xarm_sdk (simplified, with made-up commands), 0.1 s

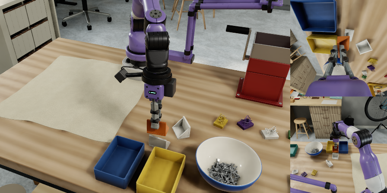R 380 194 106, 12 6 -99, -99 -5 -13, 4. Camera 880 362 567, -75 -30 -59, -37 93 0
arm.set_servo_cartesian([380.0, 194.4, 106.0, -172.6, 3.0, -86.8])
arm.set_gripper_position(40)

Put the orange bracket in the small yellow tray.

arm.set_servo_cartesian([418.2, 222.6, 104.6, -170.6, 4.8, -88.6])
arm.set_gripper_position(0)
